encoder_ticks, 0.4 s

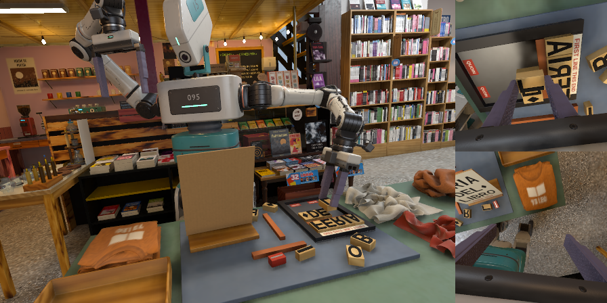R joints 155 34 -114 99 -37 99 -122, 338 -156 483, 0 0 -100, 0 -100 0, 128. L joints 98 118 -116 119 93 -69 111, 240 459 83, 11 -26 -96, 93 38 0, 50. Torso joints 394. Base. Camera 1018 298 423, -96 -20 -20, -19 98 -8
3806,2434,751,3173,1625,3180,659,128,3164,3390,727,3399,3106,1264,3308,50,394,0,0,2048

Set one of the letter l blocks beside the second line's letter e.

3806,2433,751,3174,1625,3180,660,128,3149,3420,728,3379,3107,1268,3262,45,394,0,0,2048
